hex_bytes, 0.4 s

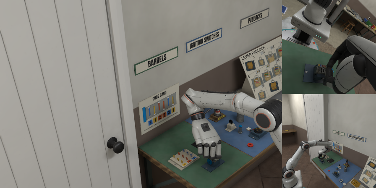R 236 1104 1297, 3 99 -10, 31 -10 -95, 0, tips 24 57 154, 26 75 157, 9 62 94, -14 58 84, -30 58 76. Base. Camera 1144, -4 49 87, 100 8 0

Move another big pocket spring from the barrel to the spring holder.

80280F75A800800800FFF8008008008008008008018137F47FE8117F87F880F7E5800800800
